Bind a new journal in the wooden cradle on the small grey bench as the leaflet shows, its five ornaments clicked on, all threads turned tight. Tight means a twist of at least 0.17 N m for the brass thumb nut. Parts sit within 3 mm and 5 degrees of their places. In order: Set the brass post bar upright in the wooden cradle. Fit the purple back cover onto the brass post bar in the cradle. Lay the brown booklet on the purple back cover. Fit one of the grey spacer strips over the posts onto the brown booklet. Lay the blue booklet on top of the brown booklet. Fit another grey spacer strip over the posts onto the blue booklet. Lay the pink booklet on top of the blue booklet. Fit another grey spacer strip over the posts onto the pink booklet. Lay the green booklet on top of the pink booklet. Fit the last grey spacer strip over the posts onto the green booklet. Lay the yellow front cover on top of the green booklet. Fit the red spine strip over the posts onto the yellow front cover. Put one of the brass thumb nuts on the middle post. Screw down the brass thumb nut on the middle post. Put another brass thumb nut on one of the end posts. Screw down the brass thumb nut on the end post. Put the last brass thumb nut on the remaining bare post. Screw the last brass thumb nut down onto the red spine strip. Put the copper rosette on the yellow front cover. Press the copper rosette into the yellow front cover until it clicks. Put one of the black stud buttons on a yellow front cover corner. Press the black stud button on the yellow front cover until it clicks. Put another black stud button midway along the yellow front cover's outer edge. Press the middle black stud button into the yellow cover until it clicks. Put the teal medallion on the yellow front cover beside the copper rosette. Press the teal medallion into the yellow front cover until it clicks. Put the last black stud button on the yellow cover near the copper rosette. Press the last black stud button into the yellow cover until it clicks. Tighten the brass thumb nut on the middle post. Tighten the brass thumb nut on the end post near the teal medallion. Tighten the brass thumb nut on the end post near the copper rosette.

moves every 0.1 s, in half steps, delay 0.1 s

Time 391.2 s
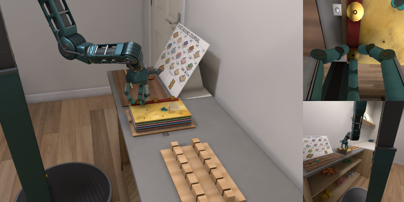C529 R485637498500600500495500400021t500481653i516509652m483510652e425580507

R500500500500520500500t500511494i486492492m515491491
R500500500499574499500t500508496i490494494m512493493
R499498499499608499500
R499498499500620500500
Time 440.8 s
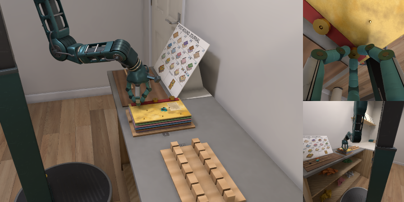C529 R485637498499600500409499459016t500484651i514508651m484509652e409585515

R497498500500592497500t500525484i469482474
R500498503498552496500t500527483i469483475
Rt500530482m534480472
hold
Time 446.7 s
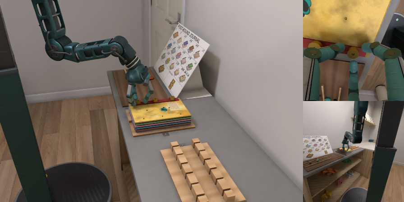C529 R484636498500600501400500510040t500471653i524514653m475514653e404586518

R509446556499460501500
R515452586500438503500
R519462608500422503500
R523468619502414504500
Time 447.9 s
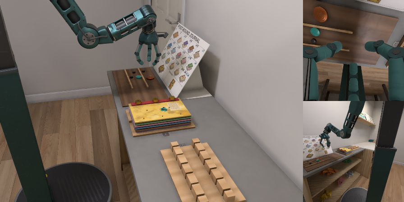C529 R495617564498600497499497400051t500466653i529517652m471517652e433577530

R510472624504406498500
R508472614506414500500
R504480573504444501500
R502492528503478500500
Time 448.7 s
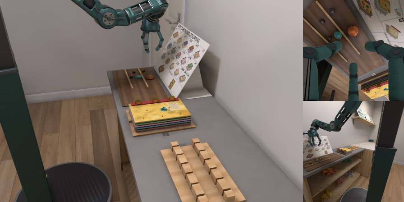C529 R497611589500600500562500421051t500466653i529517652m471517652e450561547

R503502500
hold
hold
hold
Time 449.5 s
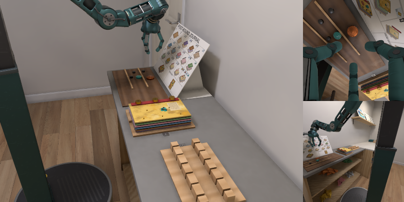C529 R498613589500600500561500421051t500466653i529517652m471517652e450562547

R500552500e500544500
R500552500e500544500
R500546500e500544500
R500542500e500544500
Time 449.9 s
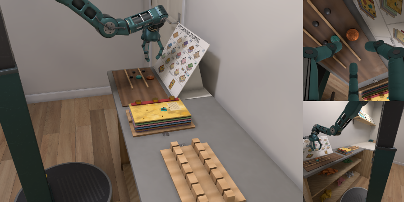C529 R498624589500600500561500421051t500466653i529517652m471517652e450571547

R500542500e500544500
R500542500e500544500
R500544500e500544500
R500544500e500544500
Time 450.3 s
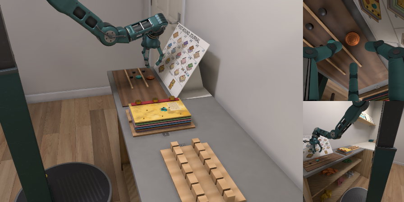C529 R498632589500600500561500421051t500466653i529517652m471517652e450580547

R500542500e500544500
R500534500e501542501
R500522500e501534501
hold
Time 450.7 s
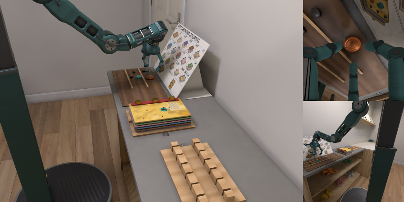C529 R498641589500600500561500421051t500466653i529517652m471517652e450589547

hold
hold
hold
hold
R497516500
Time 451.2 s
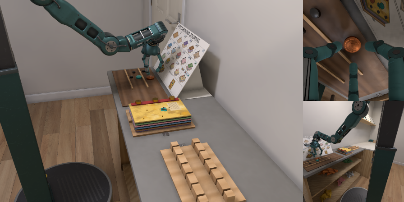C529 R498641589500600500561500421051t500466653i529517652m471517652e450591547

R497532500
R496538499
R497534500
R500528500
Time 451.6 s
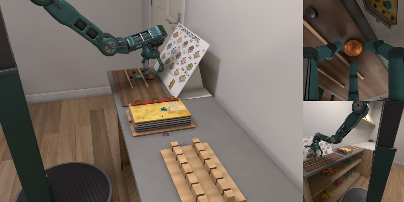C529 R497646589500600500561500421051t500466653i529517652m471517652e449592547

R500522500
R500512500
hold
hold
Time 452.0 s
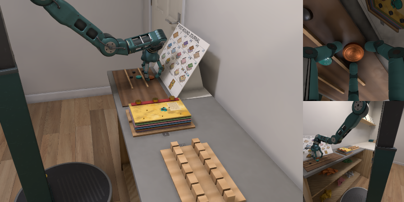C529 R497650589500600500561500421051t500466653i529517652m471517652e449592547

Rt500505500i496498500m504498500
hold
Rt500505500
Rt500506499i496498500m504498500
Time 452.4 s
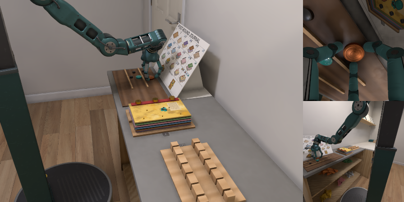C529 R497650590500600500561500421046t500468653i526515652m473515652e449592547

Rt500503499i499499500m501499500
Rt500505498i497498499m503498499
Rt500503499
Rt500503499i496498499m504498499
hold
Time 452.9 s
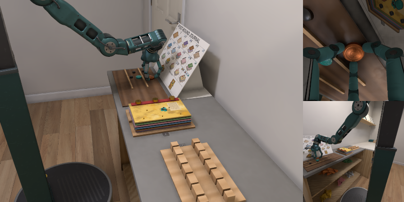C529 R497650589500600500561500421041t500471652i525514652m475514652e449592547

hold
R501506499
R501508499
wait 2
R501496496
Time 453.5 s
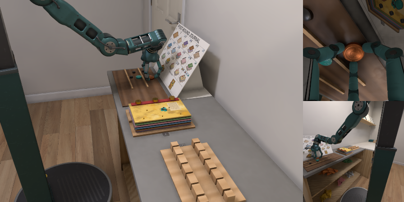C529 R497650589500600500561500421041t500471652i525514652m475514652e449592547

R502482491500504500500
R504468474501516499500
R507462450504528498500
R508464419504542498500
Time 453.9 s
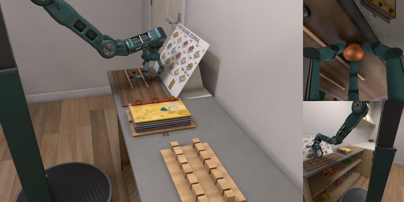C529 R498646586501600500555500417040t500471652i525514652m475514652e448594545

R509468396504554498500
R507476383504558498500
R504480381506558500500
R500482380503554500500
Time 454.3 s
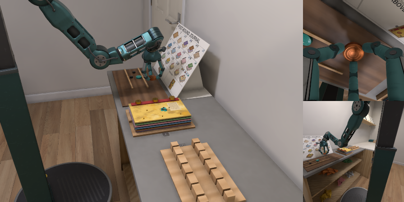C529 R500640564503600504521503402040t500471652i525514652m475514652e441602533

R497482380501552499500
R496478381503550497500
R494472383503550497500
R494468383503548497500
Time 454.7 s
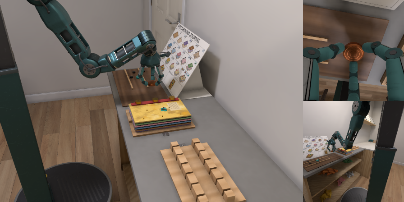C529 R499635539506600505483506402040t500471652i525514652m475514652e434607521

R492466383503548497500
R489470383501548499500
R485476385501548501500
R479492385500548506500
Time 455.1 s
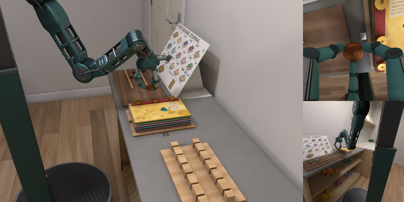C529 R497629515509599505451509414040t500471652i525514652m475514652e430609512

R472508387496546510500
R465528392494542513500
R463538403494536516500
R475528441496522510500
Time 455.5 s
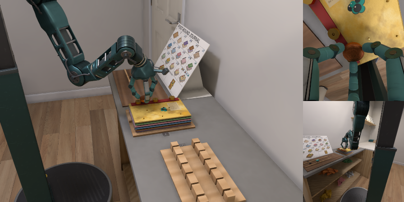C529 R491632492503600502425504433040t500471652i525514652m475514652e427609505

R490510478
R499500499497500500500
hold
R504500501
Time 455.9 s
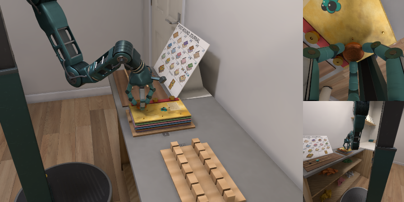C529 R488634486500600500421500438040t500471652i525514652m475514652e425609504

R514502496499500501500
R526504491
R528508493499500501500
R522510493499500501500
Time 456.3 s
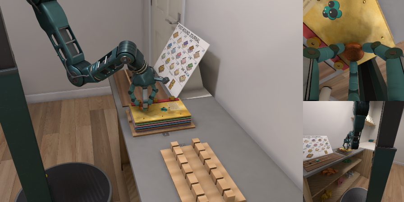C529 R492635485499600499421499438040t500471652i525514652m475514652e427608503

R511510496
R504508498
R501508501
R500508500
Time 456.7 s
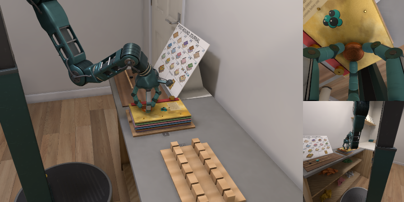C529 R494637485498600499421498438040t500471652i525514652m475514652e429607502

R500506500
hold
hold
hold
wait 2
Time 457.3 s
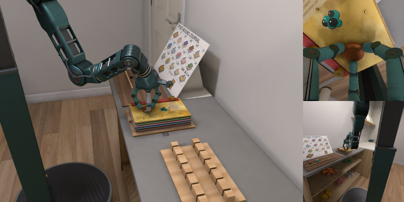C529 R494638485499600499421498438040t500471652i525514652m475514652e428608503

R500498500
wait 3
Rt500501500i498499499m502499499
Rt500501500i499500500m501500500
Rt500499500i501501500m499501500
Rt500498500i502501500m498501500
Rt500497500i502501500m498501500
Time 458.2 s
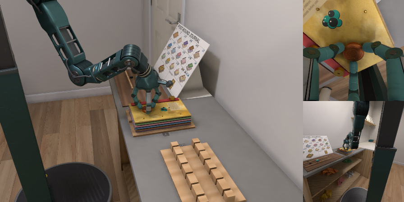C529 R494637485499600499421498438042t500471652i525515652m475515652e428608503

Rt500498500i502501500m498501500
Ri502501500
Rt500499500m499501500
R499494501
R500480500501500499500
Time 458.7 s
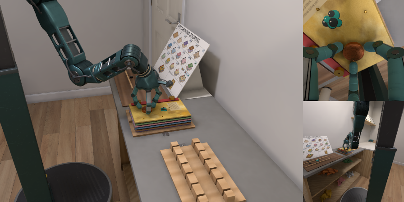C529 R494637485499600499421498438048t500468652i528516652m472516652e428608503

R500478500t500505500i496498500m504498500
R500486500t500505500
Ri496498500
R500500500t500505500i496498500m504498500
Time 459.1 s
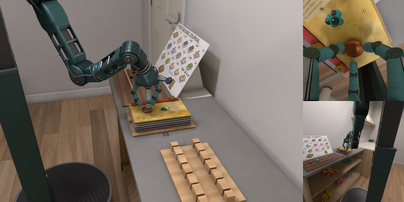C529 R494634485499600499421499439041t500472652i525515652m475514652e429607502

Ri496498500m504498500
Rt500505500i496498500m504498500
Rt500505500i496498500m504498500
Rt500505500i496498500m504498500
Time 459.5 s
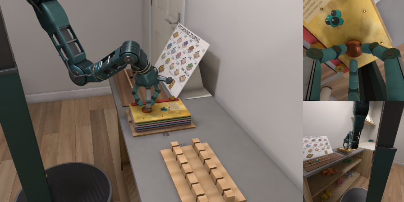C529 R494634485499600499421499438030t500478652i521512652m480512652e429607502

Rt500505500i496498500m504498500
Rt500505500i496498500m504498500
Rt500505500i496498500m504498500
Rt500505500i496498500m504498500
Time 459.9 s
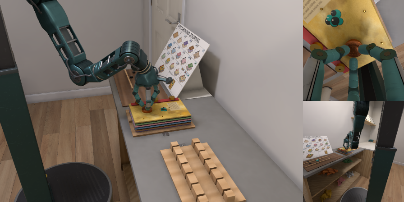C529 R494634485499600499421499438020t500483652i517510652m483510652e429607502

Rt500505500i496498500m504498500
Rt500505500i496498500m504498500
Rt500505500i496498500m504498500
Rt500505500i496497500m504498500
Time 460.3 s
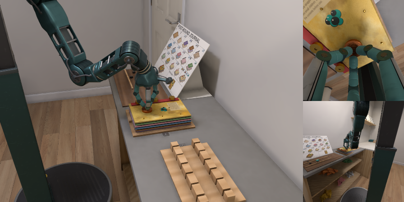C529 R494634485499600499421499438009t500490652i512507652m488507652e429607502

Rt500505500i496497500m504498500
Rt500504500i495497500m504497500
R500502500i495497500m505497500
R500506500i495497499m505497499
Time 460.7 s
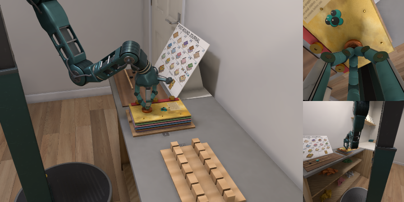C529 R494634485499600499421499438001t500494653i509505653m491505653e429607502

R500508500t500505498i494497497m505497497
R500508500t500506497i494496496m506497496
R500510500
R500512500t500516491i481489487m519489487
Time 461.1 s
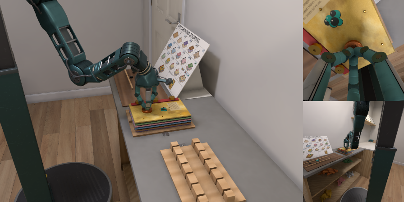C529 R494635485500600499421499438000t500494653i507504653m492504653e429607502

R500514500t500526482i469482473m531482473
R500518500t500532476i463479464m536479464
R499518499t500531477m535480465
hold
